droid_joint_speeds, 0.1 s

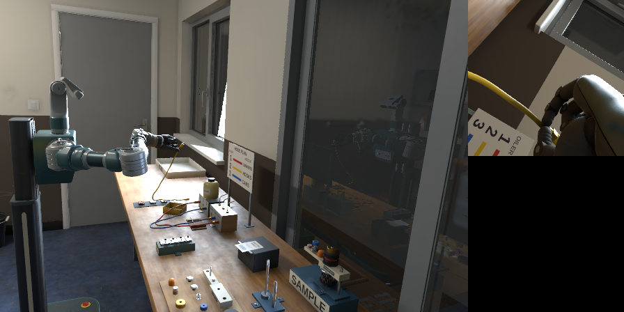R joints 94 43 -83 125 25 -68 -8, 594 -42 320, 91 -35 -23, 34 94 -8, 0, tips 18 38 107, 20 53 108, 6 45 63, -11 43 56, -22 41 51. Torso joints 632. Base. Camera 169 -1678 653, 40 90 -20, 92 -39 5

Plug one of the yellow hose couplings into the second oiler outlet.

[-0.39, 0.49, -0.18, -0.24, 0.13, 1.14, -0.33, 0.99, 0.000, 0.000, 0.000, 0.000, 0.000, 0.000, 0.000, 0.000, 0.000, 0.000, 0.000, 0.000, 0.000, 0.000, 0.000, 0.007, 0.000, 0.000, 0.00]
